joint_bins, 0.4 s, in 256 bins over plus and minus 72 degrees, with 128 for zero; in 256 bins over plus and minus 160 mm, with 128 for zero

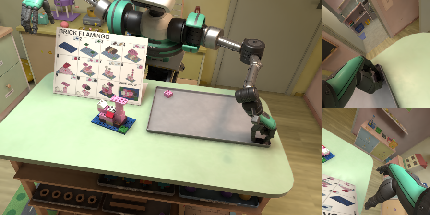R joints 18 114 30 103 108 -78 24, 497 -360 1106, 0 0 -100, 100 0 0, 96, tips 15 -12 123, 21 106 124, 4 106 125, -13 107 122, -28 104 102. L joints 114 73 -101 80 57 -98 107, 525 587 824, 0 1 -100, 20 -98 -1, 15, tips 15 -25 124, 16 -67 125, 6 -44 74, -10 -40 65, -21 -39 59. Torso joints 125. Base. Camera 1286 357 1499, -75 -18 -63, -29 95 7

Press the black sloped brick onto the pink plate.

128 128 128 128 128 128 128 255 128 128 128 128 128 128 128 128 128 128 128 128 128 128 128 129 128 129 128 128 126 127 0 129 116 123 130 139 123 128 128 125 128 128 125 129 128 126 128 128 128 128
